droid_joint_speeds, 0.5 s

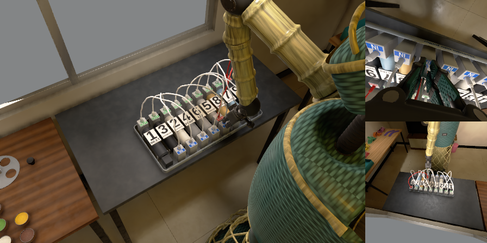R joints 120 -12 0 138 0 39 16, 514 -187 120, 38 -2 -92, 7 100 0, 13. Torso joints 828. Base. Camera 13 515 1295, 44 -37 -82, -62 -78 2

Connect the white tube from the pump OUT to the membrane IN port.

[-0.05, 0.02, -0.01, -0.04, -0.01, -0.02, 0.00, 1.00, -0.001, 0.000, 0.000, 0.000]
